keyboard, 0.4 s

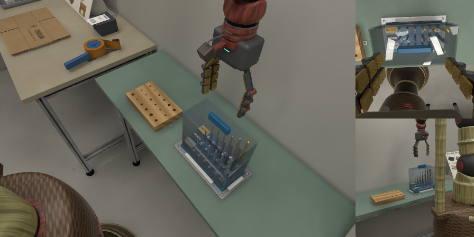R 115 406 398, 0 100 -1, 61 -1 -80, 100. Camera 1576, -1 77 64, 100 1 0

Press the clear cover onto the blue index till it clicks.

esc
